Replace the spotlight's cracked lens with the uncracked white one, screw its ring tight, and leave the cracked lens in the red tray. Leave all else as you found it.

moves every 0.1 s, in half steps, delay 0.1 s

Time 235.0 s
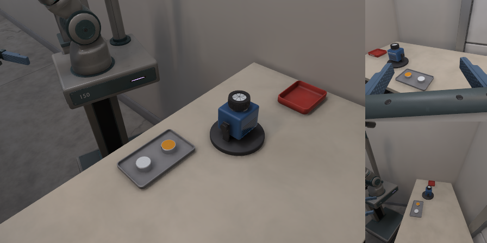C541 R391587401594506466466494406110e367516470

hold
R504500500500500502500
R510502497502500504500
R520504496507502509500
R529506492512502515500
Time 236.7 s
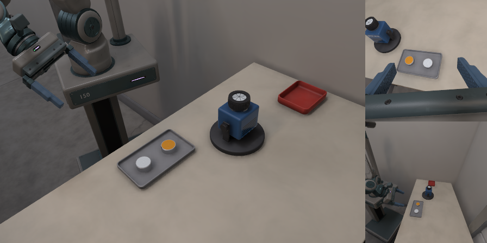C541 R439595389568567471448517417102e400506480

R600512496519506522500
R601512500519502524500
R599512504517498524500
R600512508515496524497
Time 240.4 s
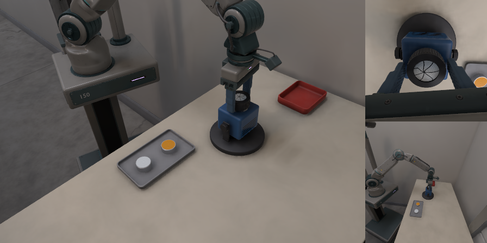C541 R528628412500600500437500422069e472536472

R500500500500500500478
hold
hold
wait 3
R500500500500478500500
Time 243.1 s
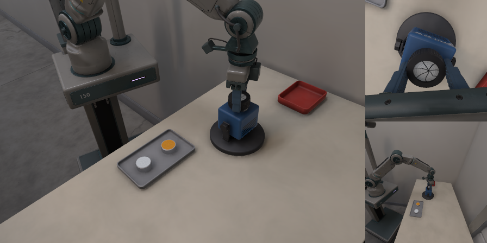C541 R528629411500600500517500599056e455534448

R496494500498392500500
R496494500498392500500
R498492500498392500500
R498492500496394500500
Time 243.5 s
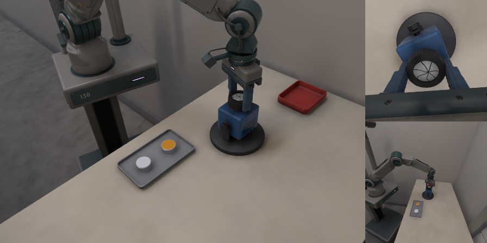C541 R528629412500600501449499586056e453536444

R498492498496394500500
R498492498498392500500
R498492498498392500500
R500492498498392500500
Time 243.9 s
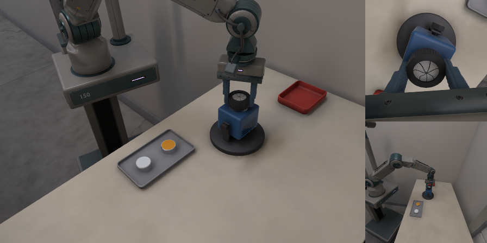C541 R528629412500600501401500512056e449539438

R500492498498392500500e482516472
R500492498498394500500
R500492498498398500500
R500492498498414500500
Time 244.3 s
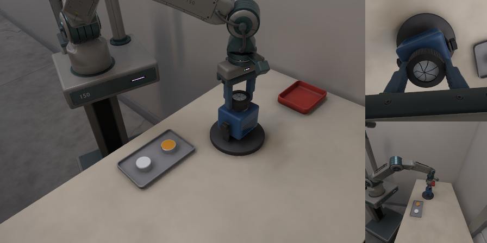C541 R528629412500600500416500445056e446542433

R500492498498438500500
R500492498498468498500
hold
R502492498500498500500
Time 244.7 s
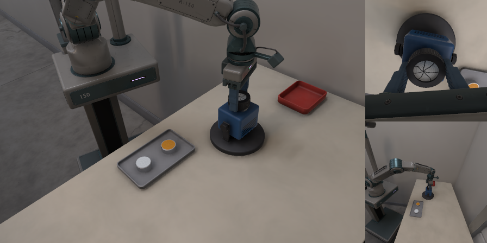C541 R527629412500600500451500413056e445544430

hold
hold
R502494498498502498511
R502496498498506498500
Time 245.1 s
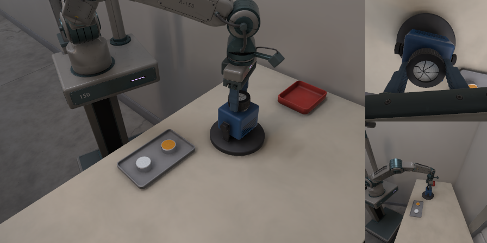C541 R527629412500600500452500412056e445544430

R502496498500524500500
R498502502502548500500
R498502502500574500500
R498500502500596500500
